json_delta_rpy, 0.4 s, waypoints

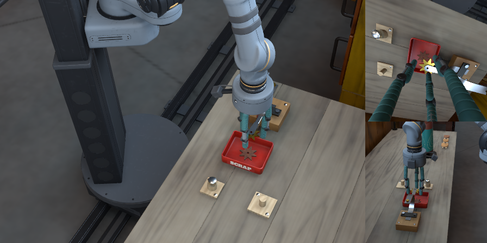R 399 -344 82, 0 2 -100, -52 86 1, 53. Base. Camera 280 -1242 1212, -4 64 -76, 100 -1 -6

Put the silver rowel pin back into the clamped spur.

{"arm": {"position": {"x": -4.5, "y": -4.3, "z": 28.2}, "rotation": {"roll": -0.7, "pitch": 0.0, "yaw": -0.2}, "grip": 0.28}, "base": {"forward": 0.1, "left": 0.1, "turn_left": 0.0}}
